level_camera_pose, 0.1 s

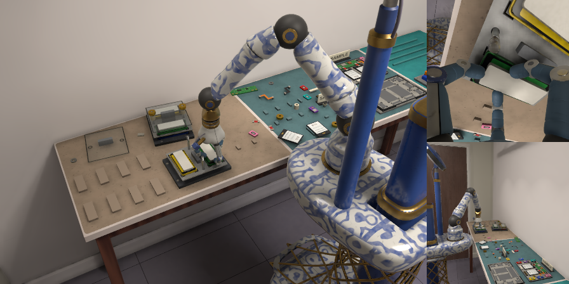R -42 1004 1112, -1 100 0, -44 0 90, 39, tips 0 -28 132, 24 13 132, -24 13 132. Base. Camera 1046, -2 64 77, 100 4 0
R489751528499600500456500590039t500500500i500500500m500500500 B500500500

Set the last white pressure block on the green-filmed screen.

R489751528499600500456500590041t500498500i501500500m499500500
